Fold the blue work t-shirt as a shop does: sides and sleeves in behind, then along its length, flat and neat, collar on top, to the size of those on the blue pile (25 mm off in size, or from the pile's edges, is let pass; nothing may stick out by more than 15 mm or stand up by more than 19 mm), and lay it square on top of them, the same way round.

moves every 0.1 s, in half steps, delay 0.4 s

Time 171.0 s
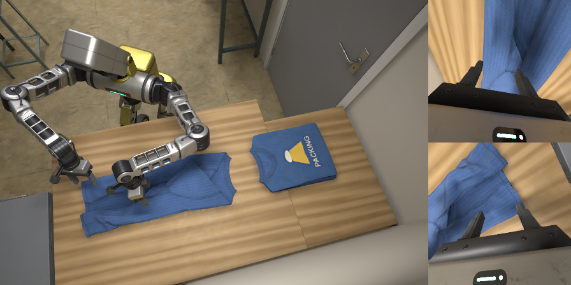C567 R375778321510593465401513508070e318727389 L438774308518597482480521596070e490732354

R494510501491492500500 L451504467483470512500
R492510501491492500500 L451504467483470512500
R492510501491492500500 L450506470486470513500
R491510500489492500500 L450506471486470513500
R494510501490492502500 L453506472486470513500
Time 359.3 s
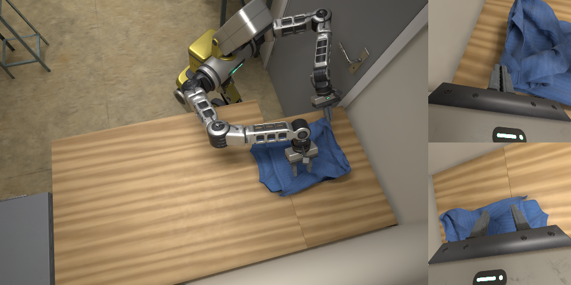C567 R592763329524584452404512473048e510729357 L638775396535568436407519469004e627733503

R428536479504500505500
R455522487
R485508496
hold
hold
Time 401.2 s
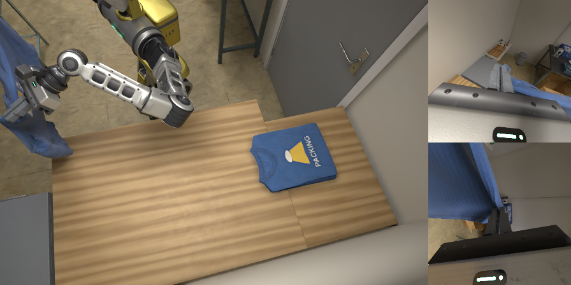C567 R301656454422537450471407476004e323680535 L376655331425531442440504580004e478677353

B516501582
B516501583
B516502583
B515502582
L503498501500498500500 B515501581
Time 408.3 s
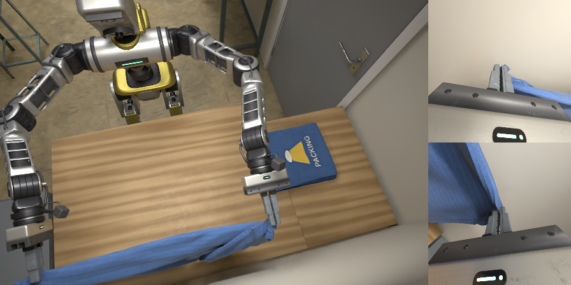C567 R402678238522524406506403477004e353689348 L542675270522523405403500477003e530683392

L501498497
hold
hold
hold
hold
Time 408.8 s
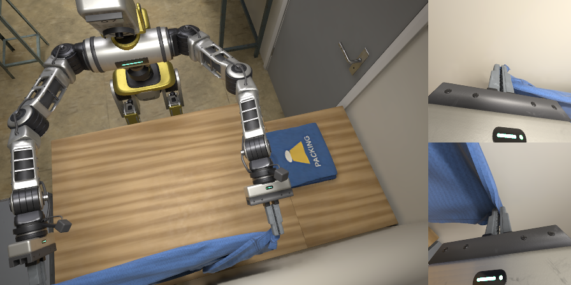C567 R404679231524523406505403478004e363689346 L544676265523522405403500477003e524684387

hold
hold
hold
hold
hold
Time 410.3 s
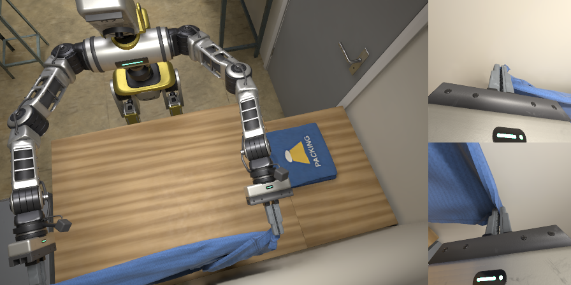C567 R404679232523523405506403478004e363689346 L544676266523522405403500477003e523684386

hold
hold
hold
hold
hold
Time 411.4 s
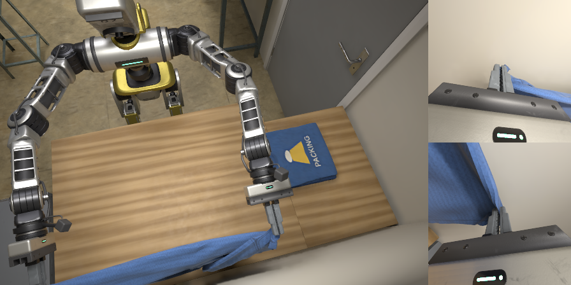C567 R404679232523523405506403478004e363689346 L544676266523522405403500477003e523684386

R493524525504500500500 L497514528e536492532
R492524527505500502500 L495516528501500502500e533496531
R491526530505500502500 L493520529503500503500e531502530
R492528532505500502500 L492520532
R490530533507500501500 L491520534503498501500
R491532534507500501500 L492522536504498500500
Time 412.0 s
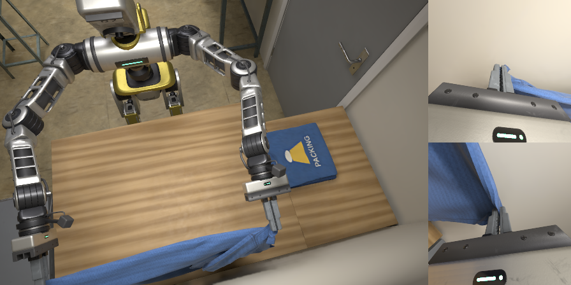C567 R403682235523525406506403476004e357691347 L543678269523522405403500476004e529684391

R491534539508500503500 L491522539504500500500
R490534542510500502500 L490524542504500500500
R489534544510500502500 L490526546507500501500
R490538546510500502500 L490526546510500502500
R489540550512500503500e464506518 L489526549512500503500
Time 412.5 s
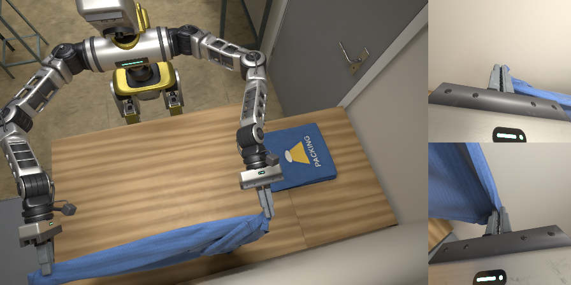C567 R401691245522531408507405470004e344695350 L540684279523525406403500476003e539685402

R487540551512500503500e465498520 L487530551514500503500
R486538554512500503500e464500522 L486532554515500504500
R486540554514500503500e466510521 L486532554515500504500
R486540554515500504500e471508519 L486536554515500504500
R486540554515500504500 L486540554515500504500
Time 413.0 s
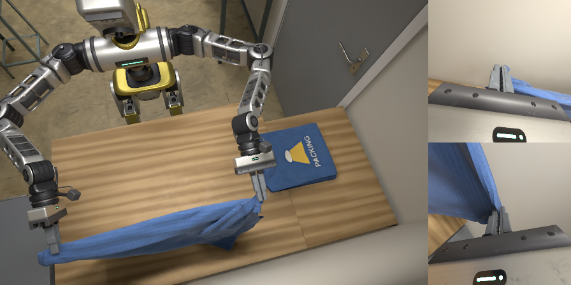C567 R398701256521539411509408462004e336697354 L538691290523532408403500476003e544687409

R487538556517500504500 L487542556515500504500e513502534
R487540556517500504500 L488544558517500504500
R487540556518500505500 L486546558517500504500
R485540557518500505500 L485550557517500504500
R486538558519500505500 L485550557518500505500
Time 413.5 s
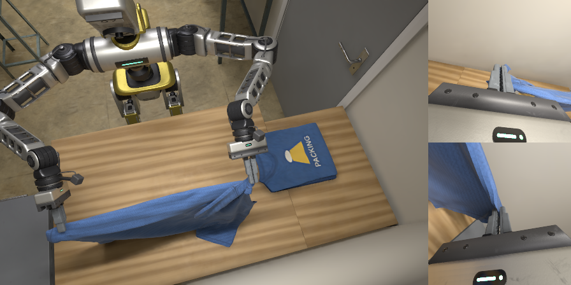C567 R394712273520552417512415449004e325699360 L533702307521546414403500476003e549689421

R486538558519500505500 L485552557519498505500
R486540558519500505500 L485552557519498505500
R485542557519500505500 L485554557519500505500
R487542556518500505500 L488554558519500503500
R487542556517500504500 L487554556517500504500
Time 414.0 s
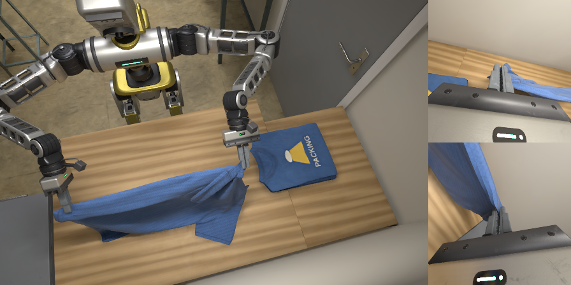C567 R390723288517566426515424436004e319700366 L529715323519560422403499476003e552692430

R486544554519500503500 L486552554518500505500
R486546554519500505500 L486552554519500505500
R486546554518500505500 L486552554518500505500
R486544554518500505500 L488552553518500505500
R488544553519500505500 L487552551517500504500
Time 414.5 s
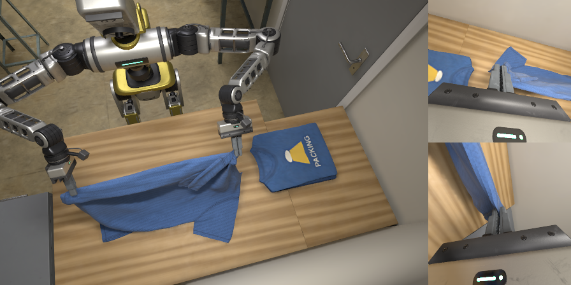C567 R387733303515576437518435426004e315702370 L526728337517572432403500476003e554696436

R487546551519500505500e489502516 L487552551519500503500
R489546549517500504500e489502516 L487552551517500504500
R489546549517500504500e490506511 L489552549517500504500
R488546547517500504500e492506512 L488552547517500504500
R489544544515500504500 L489550544515500504500
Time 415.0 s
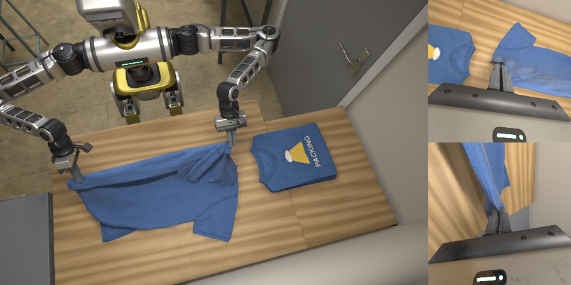C567 R383747319511587452521451415004e311704375 L522744353513583446403500476003e554700443

R489544544515500504500 L489550544515498504500
R489546544515500504500 L491550543515500504500
R490546542514500503500 L490548542512500503500
R492546541512500503500 L490548542512500503500
R491544539512500501500 L491546539512500501500
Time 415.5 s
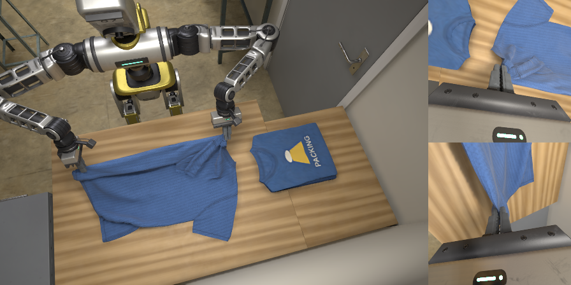C567 R380760332508594466522465409004e309706378 L519758366510591460403500476003e554703447

R492544536512500501500 L492546536512500501500
R491544534510500502500 L491544534510500502500
R491544534511500504500 L491544534510500502500
R492542532510500502500 L492542532510500502500
R493540529510500502500 L492542532510500502500
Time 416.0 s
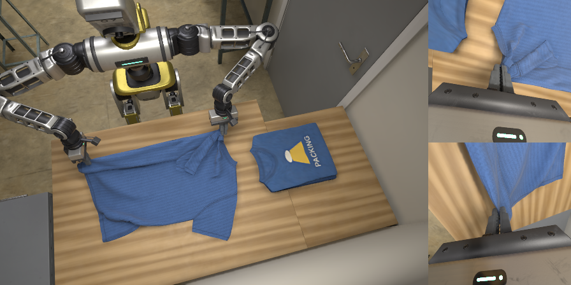C567 R377772343506597477523476406004e307708381 L516771377507595471403500476003e554705450

R491540530510500502500 L493540529508500503500
R493538529507500501500 L494538527508498503500
R493536525507500501500 L494536527507498501500
R495534524507500501500 L493534525507500501500
R494534522507500501500 L494532522507500501500
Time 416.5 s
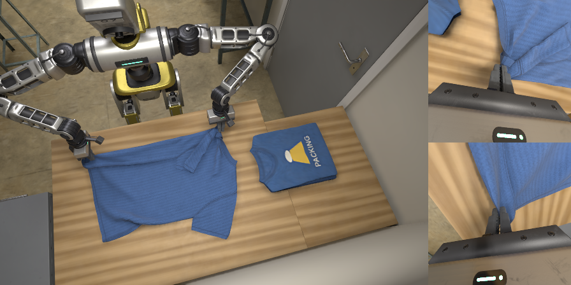C567 R375783351503599485523485404004e307711382 L514782385505598479403500476003e554707450

R494532522505500502500 L495530519505500502500
R495530519505500502500 L495528519505500502500
R496526517505500502500 L497526519504500500500
R498514510 L498516510
R498504505
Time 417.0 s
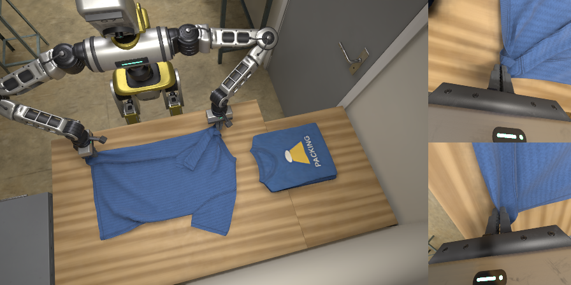C567 R373794358502600492523492403004e308714382 L512793392503599486403500476003e554708449

hold
R500500500502500499500
hold
R500500500
hold
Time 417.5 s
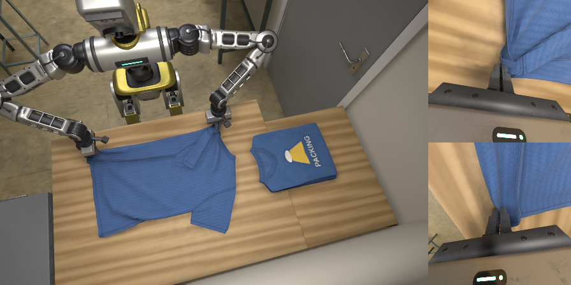C567 R373798361501600494523494403004e308715381 L511797395503599488403500476003e554709448

L501500502
R500502500 L505504502503500501500
R500504500 L509506500
R500506500503500501500 L513508499503500501500
R499508498 L515510500
R499508498503500501500 L515510500504500500500
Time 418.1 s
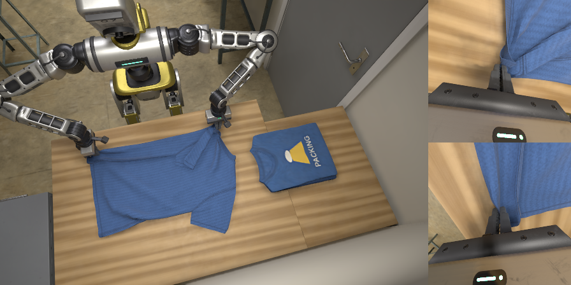C567 R373798361501600495523495403004e308715381 L511797395503599488403500476003e554709448

R499506498 L513508501
R499506498 L513508501
R500506500502500499500 L512506501502500499500
hold
hold
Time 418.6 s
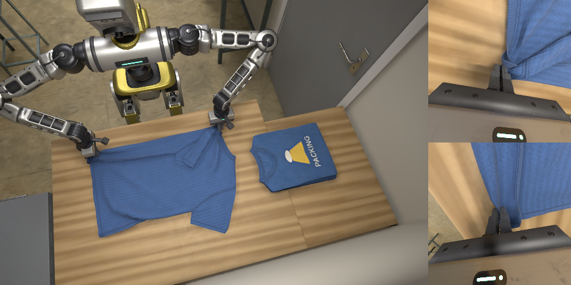C567 R373800361501600496523496403004e309716380 L515799395502600491403499476003e554709448

hold
R501502497501500502510 L504504500502500499510
R501502493503500501515e506496489 L507504501502500499511
R502502490 L507502501
R502500490503500501509 L507500501499500498506
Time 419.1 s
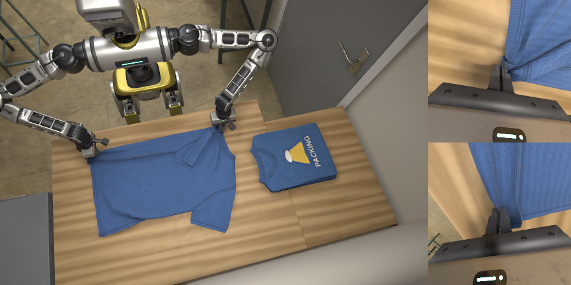C567 R372801361501600497523497403004e309716380 L516800395502600491403499476004e554709449

R502500490 L506500499
R503500488503500501512 L506502499500500500506
R503500488 L506502499
R503500488502500499514 L507500501500500500506
R503500486502500499500 L507500501
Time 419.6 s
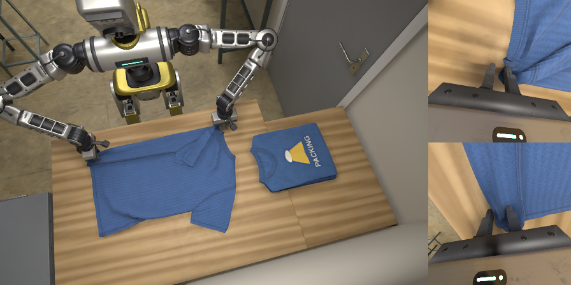C567 R373801359500600499523499403028e310716378 L518801395503600492403501476021e554709450

R504500485503500501508 L508500499500500500504
R503500488 L506500499
R502498490 L504498498
R501490493 L502488499
R500480496497500499500 L502476499500500500504
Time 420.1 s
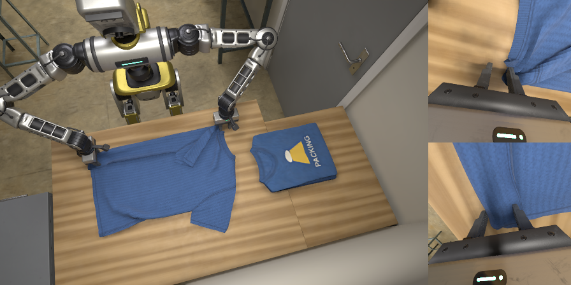C567 R374801355500600501523501403062e312716375 L520801395502600492403500476037e554709451

R499470498 L501466497
R500466500497500499500 L498462496
R502468499 L497464493499502498500
R502474499498500501496 L491468489499506498496
R504476498497500499500 L483470481499512498500
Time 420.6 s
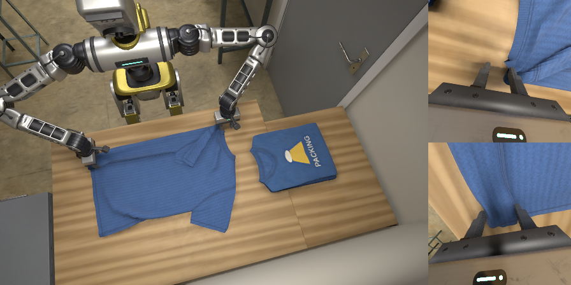C567 R374798353500600501523501403062e312716375 L521797395502600492403500476041e554708453

R506478499497500499495 L476472475500516500497
R506480499 L470474472499520498500
R506482499498500501497 L467478469499522498497
R506484499497500499500 L464484468499522498500
R506486499497500499500 L465490470501520497496e502494440
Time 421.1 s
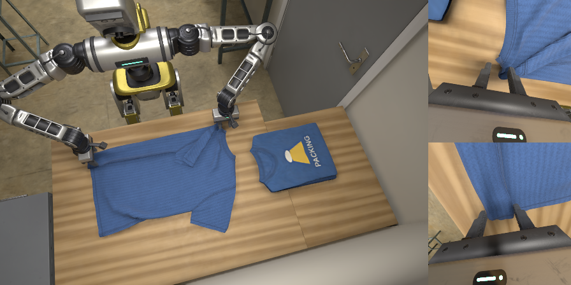C567 R375789353501600498523498403053e310713377 L518787391503600491401501484033e554707452

R504488498 L465496470501520497500e499490437
R504488498498500501496 L465498470499520498496
R504488500497500499500 L461500471500520500500
R504490500 L459502470500522500495
R504490498 L458502468500522500500
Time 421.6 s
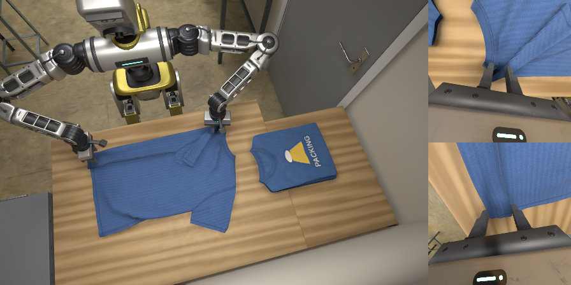C567 R377785353501600496523496403050e310712377 L509783383503600491400503502026e554707441

R505490498498500501496 L456502469500522500495
R506492499 L453502468500522500500
R504494500 L453502466498522501496
R504494498499500498500 L450502465498524501500
R504494498 L448502466498524501494e469496439
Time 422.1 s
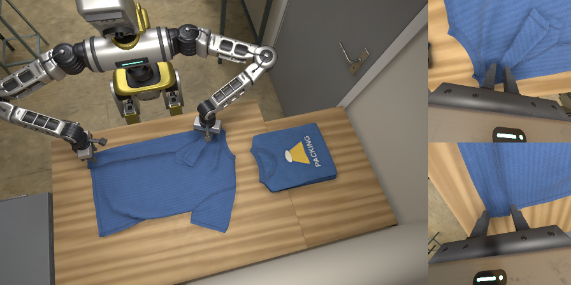C567 R378782352501600495523495403042e310711377 L498783375502600490403504523012e552706424

L445504465499524503500
R504498498498500501497 L448504466499524503500
R504500498498500501497 L467502479498516501500
L488500492
L500500500500500500500
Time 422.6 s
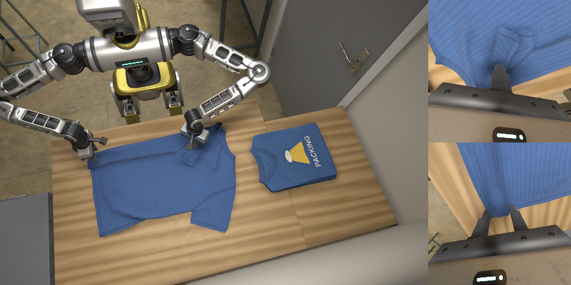C567 R379780352501600494523494403042e310711376 L484784366499599489410504543000e545707407

hold
hold
L500500500
hold
hold
L490524511497504493513
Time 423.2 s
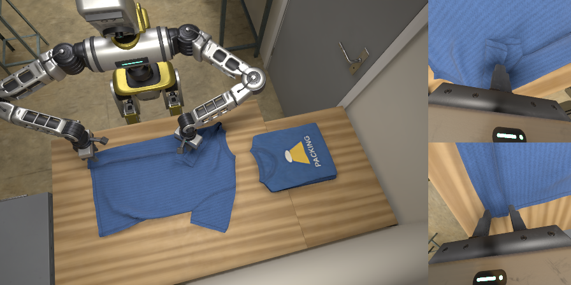C567 R379780352501600493523493403039e311711376 L479785362498599489414504552000e540707400

L479550522496506486515
L482572519498504490500
L492578508498502495500
L499552503
hold
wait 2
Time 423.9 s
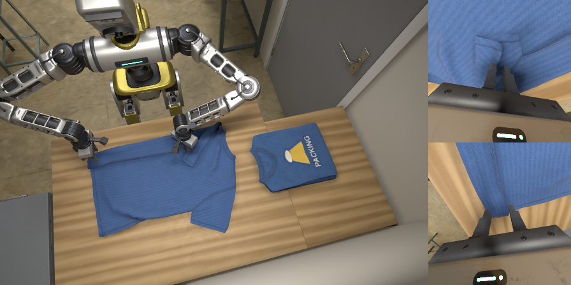C567 R379780352501600493523493403039e311711376 L475799365505599487417511554015e535715395

L500500500
L500502500
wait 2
L500502500501500502508
L504502498502500504500
L507502497504500505508
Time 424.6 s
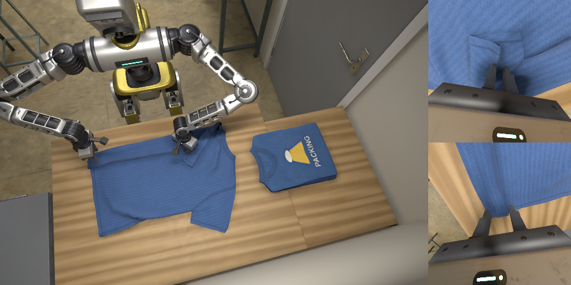C567 R379780352501600493523493403039e311711376 L475801365505599487417511554015e535717395

L508502494504500505500
L508502494502500505507
L508502494502500504500
L507504495502500504508
L508504494
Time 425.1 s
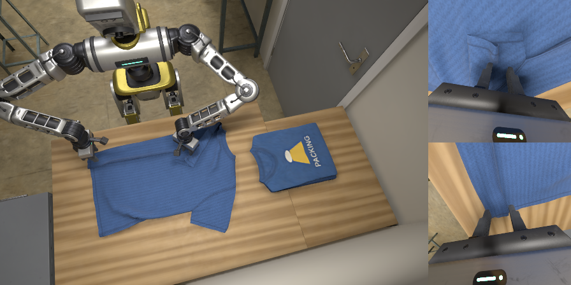C567 R379780352501600493523493403039e311711376 L476801365502599489416507554032e536716396

L508502494501500502508
L510504493
L508504494501500502508
L508504494
L508504494502500499509
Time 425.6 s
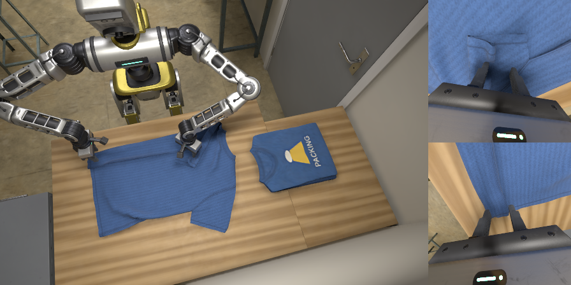C567 R379780352501600493523493403039e311711376 L478801363498600490416504554054e538716398

R500500500 L510504493502500499500
L509504496501500502508
L511504495
L508506494500500500508
L508504494
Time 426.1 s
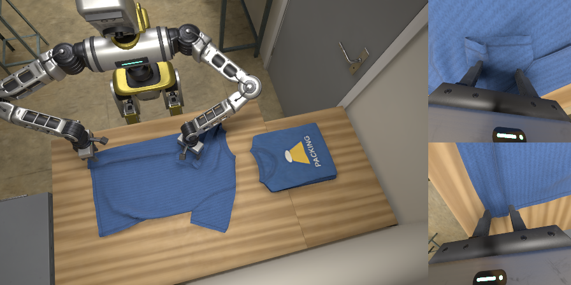C567 R379780352501600493523493403039e311711376 L480801362498600492416503555071e538716399

R500500500 L508504494500500500508
L510506493
L509504496501500502508
L511504495
L508506494500500500508
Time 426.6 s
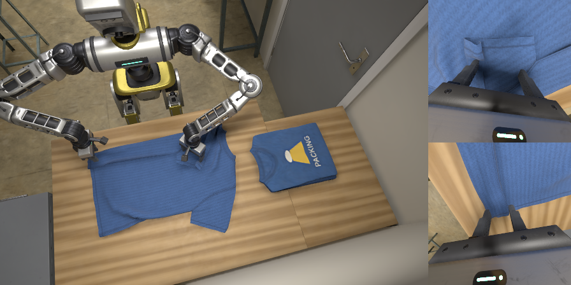C567 R379780352501600493523493403039e311711376 L482801361497600492416502555095e539715400

L508504494
L509504496
hold
L504506498
hold
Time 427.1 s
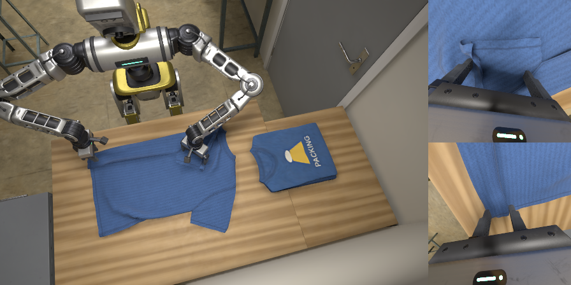C567 R379780352501600493523493403039e311711376 L484802359496600492416501555110e540715401

hold
L502492499500500500497
L504482498
L502474499499500498500
L500470500499500498494
L497472499
L501478502500500500463
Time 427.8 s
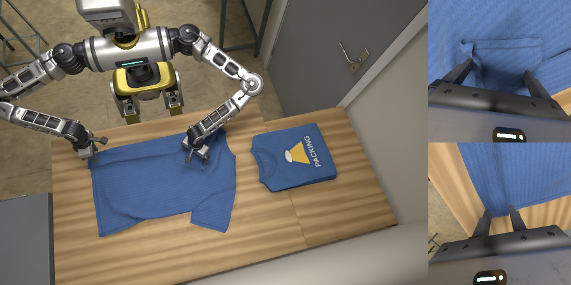C567 R379780352501600493523493403039e311711376 L485800359495600492416500555107e541714401

L506484515499492498500
L515492529500484496460
L521496543499476494460
L523498549497472493466
L516504537498480495500
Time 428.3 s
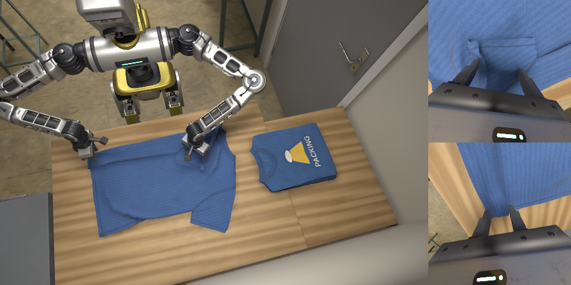C567 R379780352501600493523493403039e311711376 L485793359496600492416501554064e542711403

L507510516499490498500
L502522505
L501534502
L500538500e493512490
L500532500
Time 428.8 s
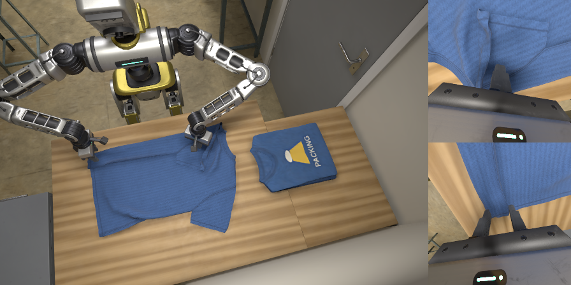C567 R379780352501600493523493403039e311711376 L490793369503599490407506537000e546711409

L500518500
L500506500
hold
hold
hold
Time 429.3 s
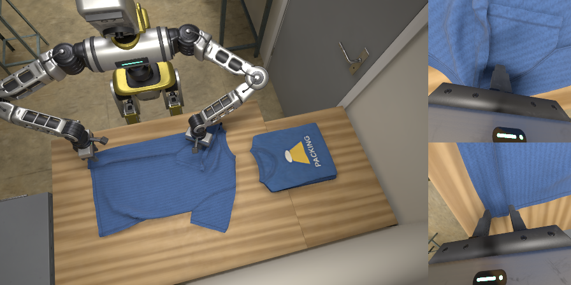C567 R379780352501600493523493403039e311711376 L490801370503599490407506536000e545715408

L500502500
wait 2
L502502499500500500510
L505502498502500504500
L509502496502500505510
L511502495502500504500
L511502495501500502509
L511502495501500502500
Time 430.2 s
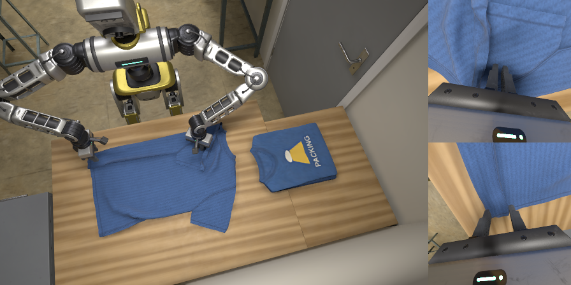C567 R379780352501600493523493403039e311711376 L491802370503599490407506536010e545715408

L511504495501500502509
L513504494
L512502497500500500509
L514504496
L511504495500500500509
